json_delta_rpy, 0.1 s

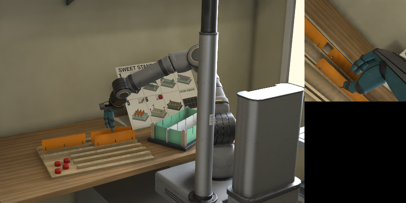R 509 187 949, 0 0 -100, 99 -12 0, 26, tips 13 20 105, 17 59 105, 4 59 106. Base. Camera -1020 942 1597, 81 -50 -30, -53 -85 0

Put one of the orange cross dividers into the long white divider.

{"arm": {"position": {"x": -0.1, "y": 0.2, "z": -0.3}}}
